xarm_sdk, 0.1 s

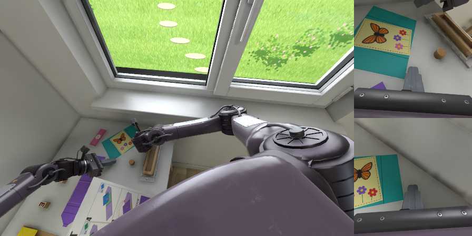R 537 -73 808, 65 -15 -75, 2 -98 21, 0. L 485 125 776, 5 -73 -68, -95 -24 19, 0. Base. Camera 116 -36 1474, 51 -30 -81, -50 -86 0
right.set_servo_cartesian([537.0, -73.3, 808.3, 164.4, -39.2, 10.9])
right.set_gripper_position(0)
left.set_servo_cartesian([484.7, 125.4, 776.2, 164.4, -45.4, -64.7])
left.set_gripper_position(0)
base.move(0.0, 0.0, 0.0)

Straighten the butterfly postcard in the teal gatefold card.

right.set_servo_cartesian([537.6, -73.3, 808.0, 164.4, -39.1, 10.9])
right.set_gripper_position(6)
left.set_servo_cartesian([502.7, 131.0, 772.6, 165.9, -45.2, -67.2])
base.move(0.0, -0.1, 0.0)
